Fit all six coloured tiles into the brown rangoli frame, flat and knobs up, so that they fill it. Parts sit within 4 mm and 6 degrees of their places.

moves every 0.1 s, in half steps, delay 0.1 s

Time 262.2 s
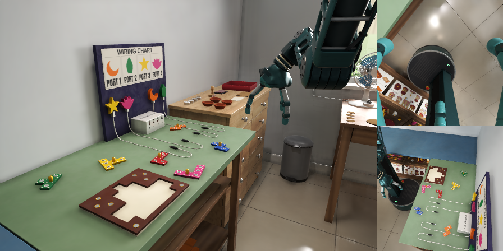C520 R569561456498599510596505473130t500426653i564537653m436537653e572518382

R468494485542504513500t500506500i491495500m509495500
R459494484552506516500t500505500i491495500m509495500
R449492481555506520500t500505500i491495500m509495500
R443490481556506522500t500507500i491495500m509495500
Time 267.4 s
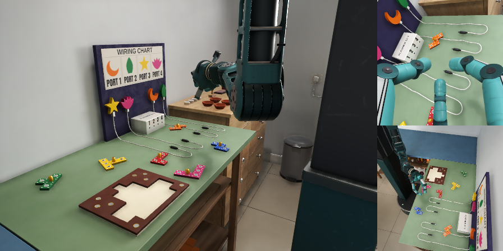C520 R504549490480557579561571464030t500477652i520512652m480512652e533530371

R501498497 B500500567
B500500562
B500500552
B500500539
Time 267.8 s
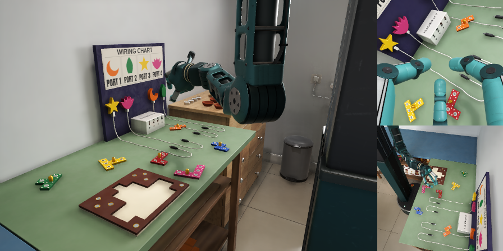C520 R482548479466557575566571476030t500477652i520512652m480512652e532530368

R501500504 B500500523
hold
hold
B500500500
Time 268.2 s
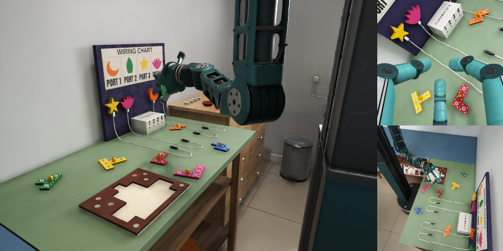C520 R478548476463557573567571479030t500477652i520512652m480512652e532530368

R500506500
R500518500e500518500
R500534500e500536500
R500546500e500544500
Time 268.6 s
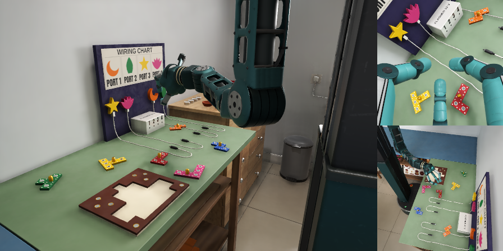C520 R478552476462557573567571479030t500477652i520512652m480512652e532534368

R500552500e500542500
R500550500e500542500
R500544500e500542500
R500540500e500542500
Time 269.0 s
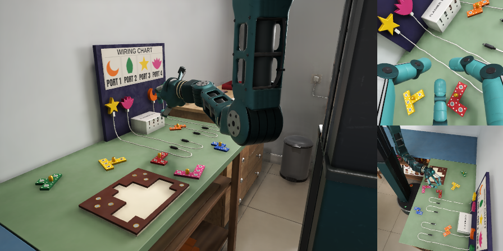C520 R478563476462557573567571479030t500477652i520512652m480512652e532543368

R500540500e500542500
R500542500e500542500
R500540500e500542500
R500532500e500542500
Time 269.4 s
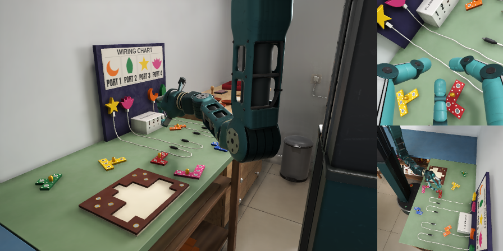C520 R478572476462557573567571479030t500477652i520512652m480512652e532552368

R500518500e500532500
hold
hold
hold
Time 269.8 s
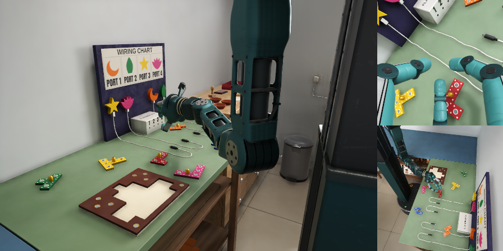C520 R478574476462557573567571479030t500477652i520512652m480512652e532556368

hold
hold
R503504503502496493500
R506504506503490484500
R512506511506484475500
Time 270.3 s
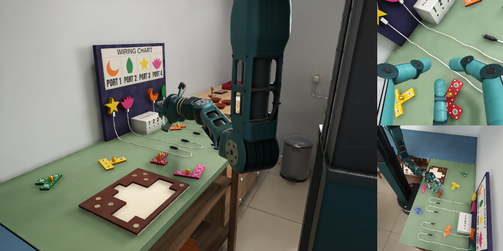C520 R478575477463558573570569481030t500477652i520512652m480512652e532556369

R516508516509480465500
R521510518513474456500
R526512521516466448500
R528514522522462446500
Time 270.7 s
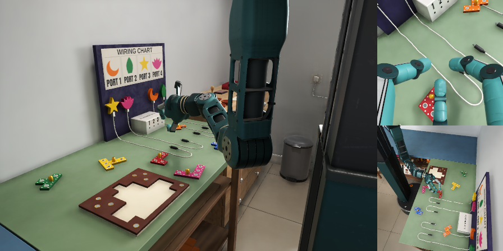C520 R482577480468562572589546500030t500477652i520512652m480512652e530556376

R530514522525462448500
R530512520525460448500
R530512520525460449500
R530514520525460449500
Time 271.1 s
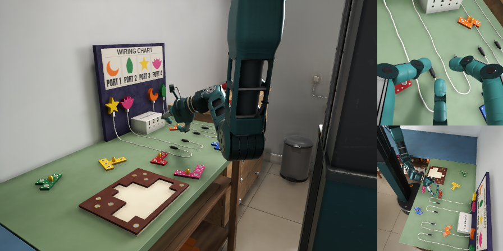C520 R489579485471560574594505533030t500477652i520512652m480512652e529556383

R529514518525460449500
R531512517525460449500
R530512515525460449500
R530512513523460448500
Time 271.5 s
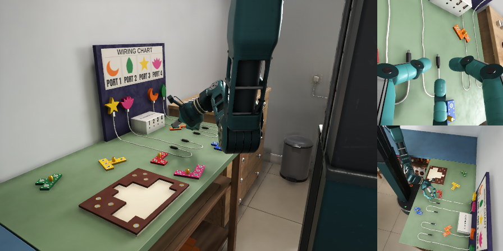C520 R496582488470557577574463556030t500477652i520512652m480512652e530555390

R530512513520460447500
R530512513520460447500
R530510513520460447500
R529512511518460448500
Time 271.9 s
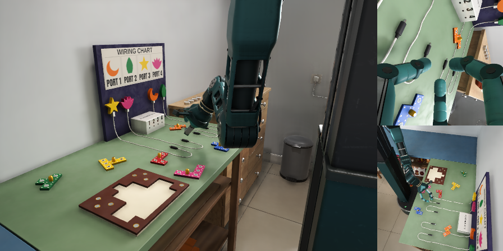C520 R502585491469556576534431564030t500477652i520512652m480512652e529554394

R527510512516460446500
R527510510514460447500
R528510508512458448500
R526510508510456446500
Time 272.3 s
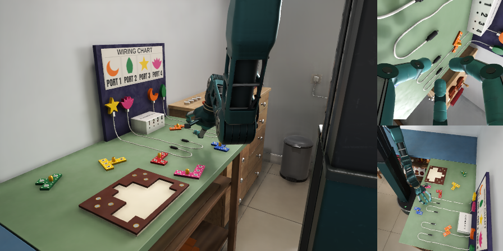C520 R509587493468560573484421559030t500477652i520512652m480512652e529553397

R526510508510456446500
R526510508506456448500
R525508506504454448500
R523508507503452451500
